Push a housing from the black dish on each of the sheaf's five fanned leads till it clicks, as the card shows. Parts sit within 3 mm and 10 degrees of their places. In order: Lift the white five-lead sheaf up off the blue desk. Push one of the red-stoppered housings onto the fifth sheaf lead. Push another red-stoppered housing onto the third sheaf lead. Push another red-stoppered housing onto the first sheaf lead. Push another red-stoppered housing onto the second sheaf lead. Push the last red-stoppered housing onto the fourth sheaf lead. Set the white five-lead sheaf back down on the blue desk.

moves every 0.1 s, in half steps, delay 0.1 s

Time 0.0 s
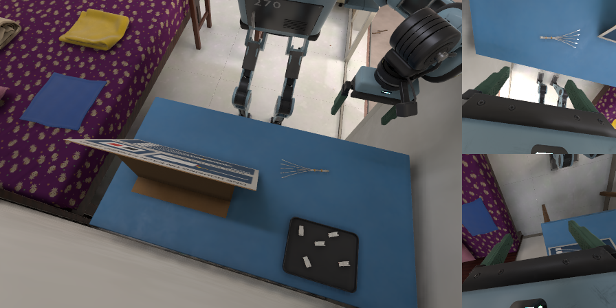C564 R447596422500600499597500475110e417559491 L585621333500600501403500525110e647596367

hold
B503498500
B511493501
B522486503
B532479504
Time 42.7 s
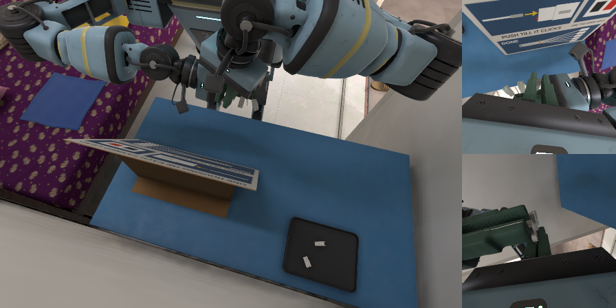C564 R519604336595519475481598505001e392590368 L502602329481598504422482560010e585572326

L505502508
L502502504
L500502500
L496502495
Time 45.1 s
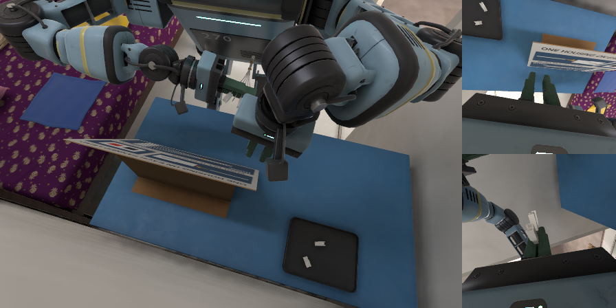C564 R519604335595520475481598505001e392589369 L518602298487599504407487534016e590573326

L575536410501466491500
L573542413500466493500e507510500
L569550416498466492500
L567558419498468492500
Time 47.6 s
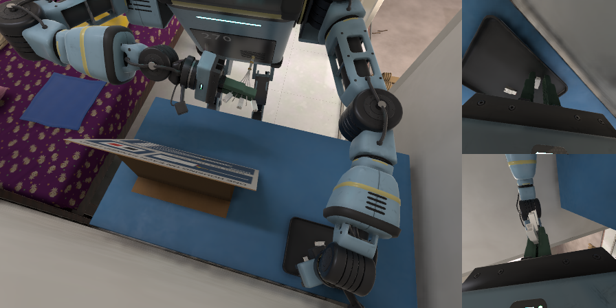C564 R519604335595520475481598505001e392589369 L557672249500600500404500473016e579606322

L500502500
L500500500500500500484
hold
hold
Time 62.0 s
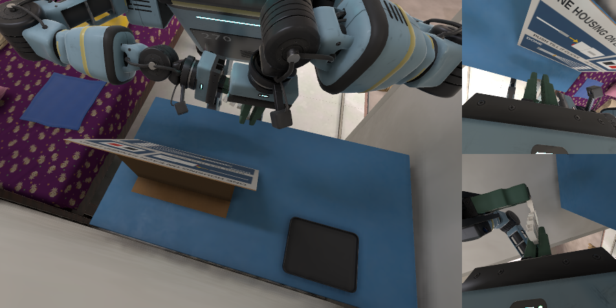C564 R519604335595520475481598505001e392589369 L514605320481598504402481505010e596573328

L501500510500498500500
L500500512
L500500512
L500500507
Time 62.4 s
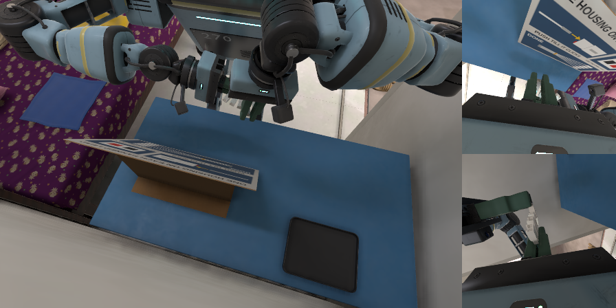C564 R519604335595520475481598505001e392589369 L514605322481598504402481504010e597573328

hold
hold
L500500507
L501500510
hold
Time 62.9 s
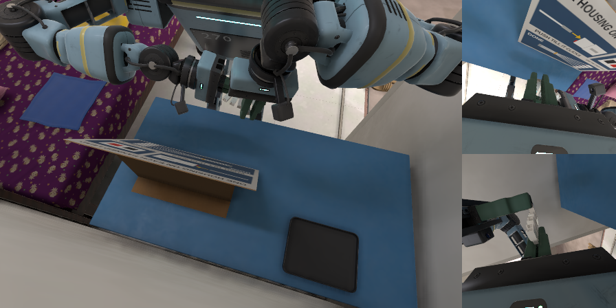C564 R519604336595520475481598505001e392589369 L514605323481598504402481504010e597573329

L501500503
L501500503
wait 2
L499500502
L500500500500500500510
L500500500500500500505
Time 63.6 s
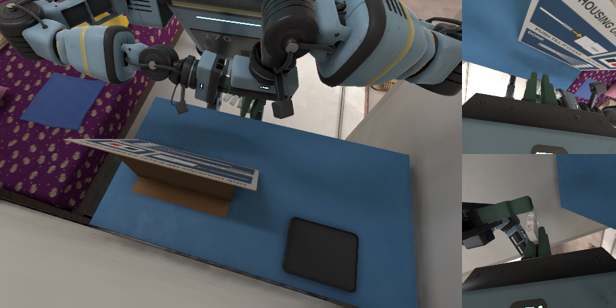C564 R519604336595520475481598505001e392589369 L515605323481598504402481504010e597573329

hold
hold
hold
L499500494
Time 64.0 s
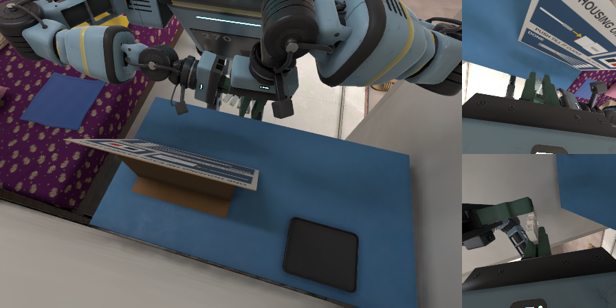C564 R519604335595520475481598505001e392589369 L515605323481598504402481504015e598573329

L499500490
L500502488
L499502490
hold
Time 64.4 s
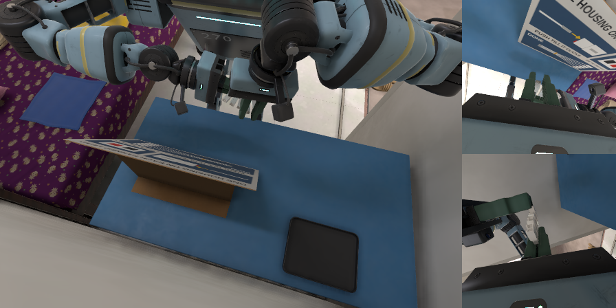C564 R519604335595520475481598505001e392589369 L514605322481598504402481504015e597573328

L501500498
L500500500500500500485
L500500500
hold
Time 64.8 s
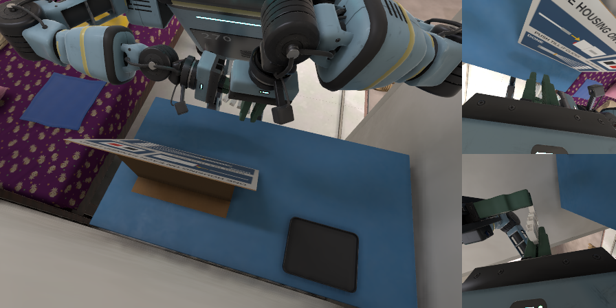C564 R519604335595520475481598505001e392589369 L514605321481598504402481504005e597573328

hold
hold
L500500504
L501500510
L502498513
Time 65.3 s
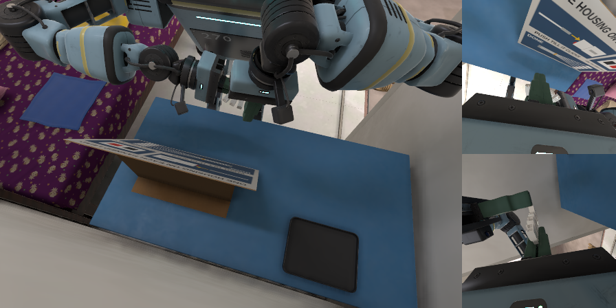C564 R519604335595520475481598505001e392589369 L514605321481598504402481504000e597573328

L500498514
L500500514
L499500513
L500500512
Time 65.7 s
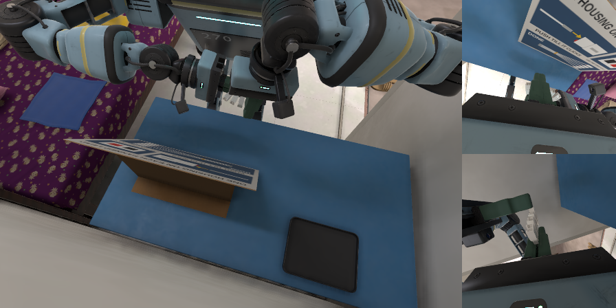C564 R519604336595519476481598505001e392589369 L515605323481598503402481504000e598573329

hold
hold
hold
L499498494
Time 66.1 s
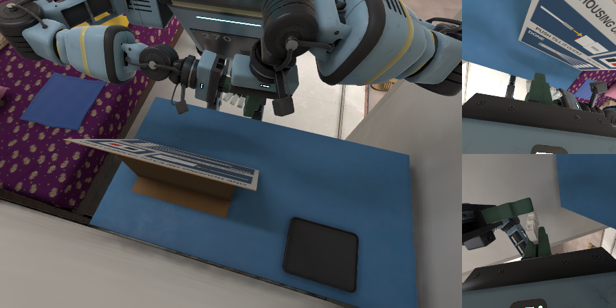C564 R519604336595520475481598505001e392589369 L515605324481598503402481504000e598573329

L500494488
L504472498
L511448521500502500515e504470512
L514448565497510501500e513466517
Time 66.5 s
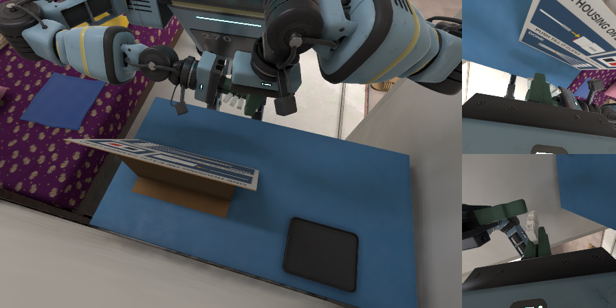C564 R519604335595520475481598505001e392589369 L515600324481598504402481504000e597572329

L515466606494520501522e516472517
L510488624494524501500e512476515
L507508622494524501500
L503520594497516501500
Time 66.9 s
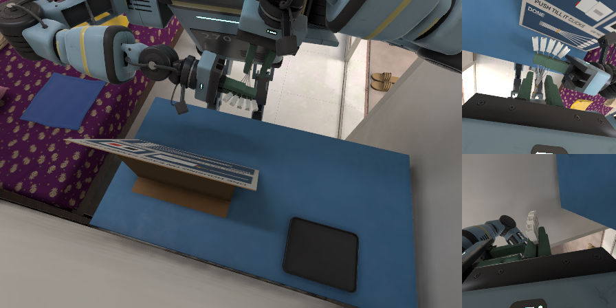C564 R519604335595520475481598505001e392589369 L518595346481598502404481519024e600565333

L500520561499508502500
L499512532500504500500
hold
hold
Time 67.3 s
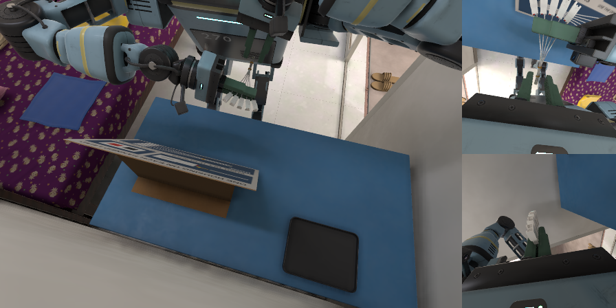C564 R519604335595520475481598505001e392589369 L519598358481598502405481525024e599564333

hold
L500510500499500502494
L498520499496498502500
L497524501
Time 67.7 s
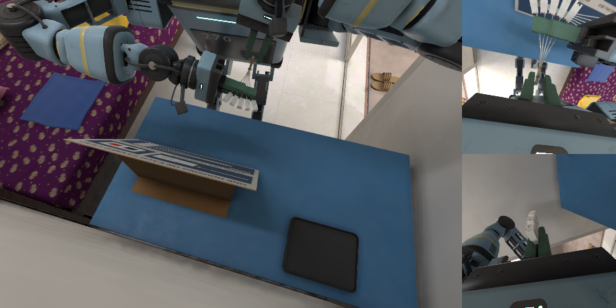C564 R519604335595520475481598505001e392589369 L518599358480598501405480525018e599564333

L494524501
L496520500
L498516499
hold
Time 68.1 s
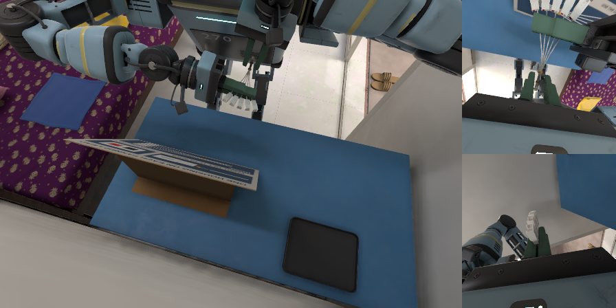C564 R519604335595520475481598505001e392589369 L518604358480598500405480525018e599566332

hold
L498500499500500500482
hold
L500500500
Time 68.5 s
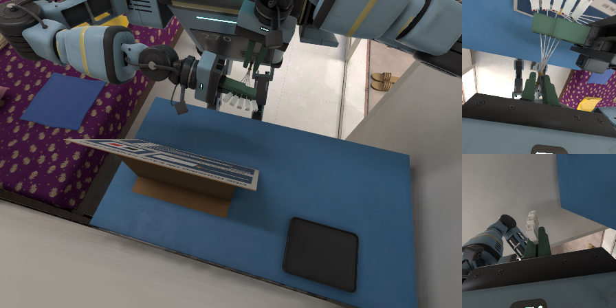C564 R519604335595520475481598505001e392589369 L517605358480598500405480525008e599566332

hold
hold
hold
R500500500500500500526
hold
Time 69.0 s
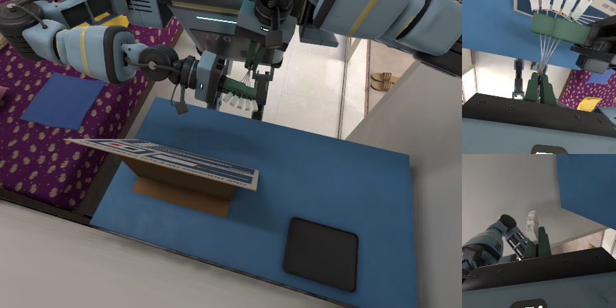C564 R519604335595520475481598505002e392589369 L518605358480598500405480525007e599566332

hold
hold
R486498503
R463492510
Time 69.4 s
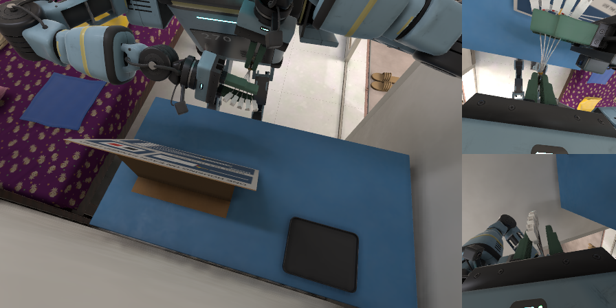C564 R519604335595520475481598505027e392589369 L518605358480598500405480525007e599566332

R441488515
R425484519
R415480520e463400590
R422482520e473422585 L511502493
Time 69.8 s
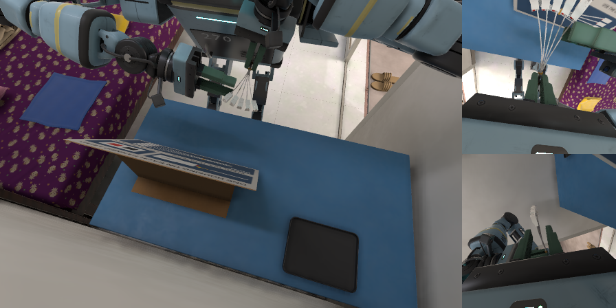C564 R507601338595519475481598504027e385575380 L517605358480598500405480525007e599567332

R436488517 L527506479
R461492509 L545520465499498497500
R486498503 L559538454500496496500
L560554452501492494500
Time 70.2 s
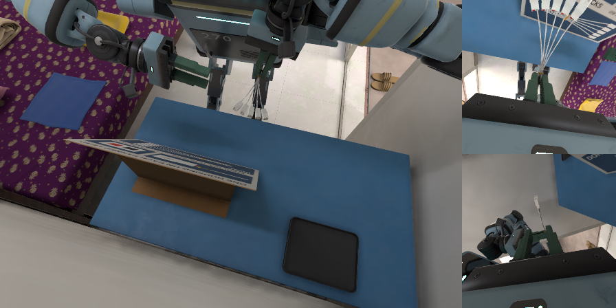C564 R493598342595519475481598504027e380563396 L525608352481598500405481524007e606570333

L555564457501490491500e553540521
L549570462500490488500
L546574467500490488500
L542580470500490488500
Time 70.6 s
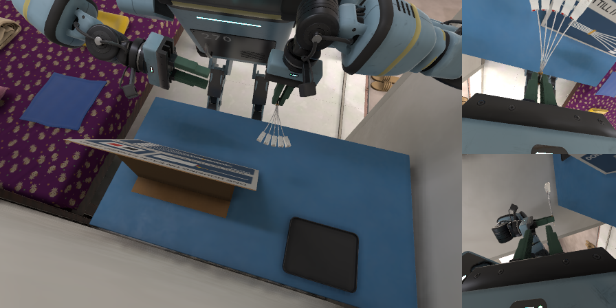C564 R493598342595520475481598504027e380562396 L536622343488599500402488516007e618580337

L538582472500490488500
L533584473499490490500
L531586477500492493500e516534512
L527588479500492493500
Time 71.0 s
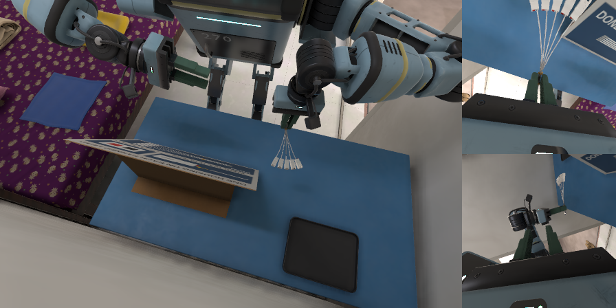C564 R493598342595520475481598505027e380562396 L544641337496600500400496509007e623590339

L523590481499494494500
L518592486499496494500
L516590489
L510578492
